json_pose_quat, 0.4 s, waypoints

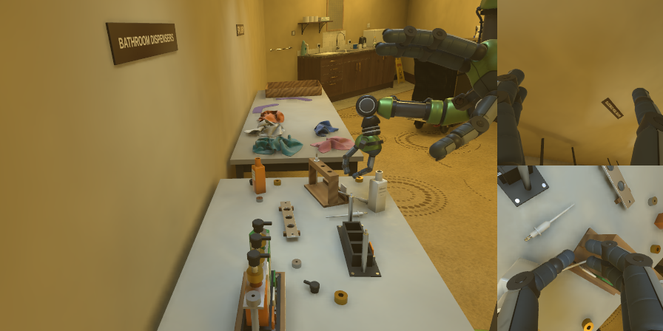R 438 -245 150, 47 6 -88, 80 -47 39, 13, tips 0 -15 145, 12 15 147, -12 15 147. L 512 495 571, 96 28 -8, -25 64 -73, 126, tips 0 75 145, 12 -74 147, -12 -74 147. Base. Camera 660 914 653, 12 -92 -37, -99 -10 -7
{"right": {"position": [0.438, -0.245, 0.150], "rotation": [0.098, 0.827, 0.508, 0.221], "gripper": 0.013, "thumb": [0.000, -0.015, 0.145], "index": [0.012, 0.015, 0.147], "middle": [-0.012, 0.015, 0.147]}, "left": {"position": [0.512, 0.495, 0.571], "rotation": [0.654, -0.385, 0.627, -0.177], "gripper": 0.126, "thumb": [0.000, 0.075, 0.145], "index": [0.012, -0.074, 0.147], "middle": [-0.012, -0.074, 0.147]}, "base": [0.000, 0.000, 0.000]}

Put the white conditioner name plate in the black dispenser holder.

{"right": {"position": [0.444, -0.308, 0.145], "rotation": [0.145, 0.661, 0.714, 0.180], "gripper": 0.016, "thumb": [0.000, -0.017, 0.146], "index": [0.012, 0.016, 0.147], "middle": [-0.012, 0.016, 0.147]}, "left": {"rotation": [0.653, -0.385, 0.627, -0.176]}}
